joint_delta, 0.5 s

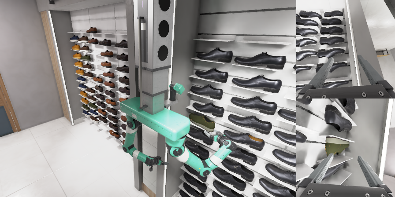R joints 33 39 105 -97 100 143, 448 -208 1273, 53 82 -21, -84 54 0, 80. L joints -82 -23 116 125 89 -95, 220 72 918, 82 8 -57, -9 100 1, 80. Torso joints 374. Base. Camera -676 -688 2041, 62 68 -39, 73 -68 0

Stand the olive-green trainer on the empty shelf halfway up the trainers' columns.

R468533399481476432500 L500500500500500500500
